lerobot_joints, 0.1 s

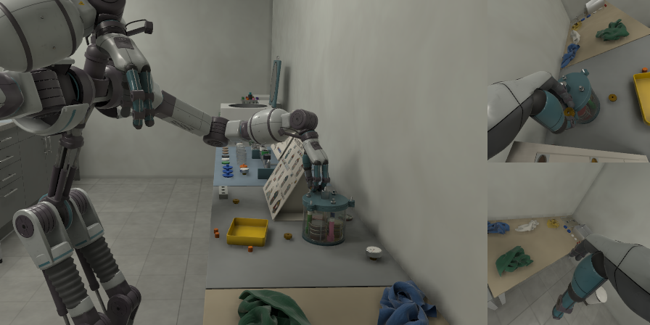R joints 126 81 -72 139 80 -115 90, 460 -386 1298, -1 1 -100, 75 -66 -1, 119, tips 21 -14 152, 30 130 154, 6 130 155. L joints 60 51 -34 93 76 -70 -24, 749 327 966, 0 0 -100, -68 73 0, 20, tips 21 -38 153, 34 -77 154, 9 -79 154. Torso joints 506. Base. Camera 953 -1176 1417, -29 93 -24, 95 30 1
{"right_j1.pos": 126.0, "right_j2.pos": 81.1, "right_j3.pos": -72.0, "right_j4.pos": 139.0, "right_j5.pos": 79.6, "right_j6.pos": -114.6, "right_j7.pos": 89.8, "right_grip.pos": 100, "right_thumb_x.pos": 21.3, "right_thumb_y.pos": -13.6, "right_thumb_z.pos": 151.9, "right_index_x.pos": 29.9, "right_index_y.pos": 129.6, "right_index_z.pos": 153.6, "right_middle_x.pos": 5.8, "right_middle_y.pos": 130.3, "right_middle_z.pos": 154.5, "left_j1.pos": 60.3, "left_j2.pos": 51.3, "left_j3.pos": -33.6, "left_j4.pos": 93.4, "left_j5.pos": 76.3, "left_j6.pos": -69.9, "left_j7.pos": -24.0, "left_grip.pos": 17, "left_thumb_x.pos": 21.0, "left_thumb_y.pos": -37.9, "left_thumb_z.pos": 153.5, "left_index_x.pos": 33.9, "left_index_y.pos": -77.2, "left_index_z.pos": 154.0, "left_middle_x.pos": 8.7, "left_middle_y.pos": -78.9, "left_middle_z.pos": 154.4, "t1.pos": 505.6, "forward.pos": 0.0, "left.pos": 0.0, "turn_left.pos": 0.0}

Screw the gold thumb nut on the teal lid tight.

{"right_j1.pos": 126.0, "right_j2.pos": 81.2, "right_j3.pos": -72.0, "right_j4.pos": 139.0, "right_j5.pos": 79.7, "right_j6.pos": -114.6, "right_j7.pos": 89.7, "right_grip.pos": 100, "right_thumb_x.pos": 21.2, "right_thumb_y.pos": -13.5, "right_thumb_z.pos": 151.9, "right_index_x.pos": 30.0, "right_index_y.pos": 129.5, "right_index_z.pos": 153.6, "right_middle_x.pos": 5.7, "right_middle_y.pos": 130.2, "right_middle_z.pos": 154.5, "left_j1.pos": 59.8, "left_j2.pos": 51.6, "left_j3.pos": -33.5, "left_j4.pos": 94.5, "left_j5.pos": 74.7, "left_j6.pos": -69.3, "left_j7.pos": -21.0, "left_grip.pos": 19, "left_thumb_x.pos": 21.0, "left_thumb_y.pos": -36.4, "left_thumb_z.pos": 152.5, "left_index_x.pos": 33.9, "left_index_y.pos": -81.7, "left_index_z.pos": 154.0, "left_middle_x.pos": 9.7, "left_middle_y.pos": -81.4, "left_middle_z.pos": 153.4, "t1.pos": 505.6, "forward.pos": 0.1, "left.pos": 0.0, "turn_left.pos": 0.0}
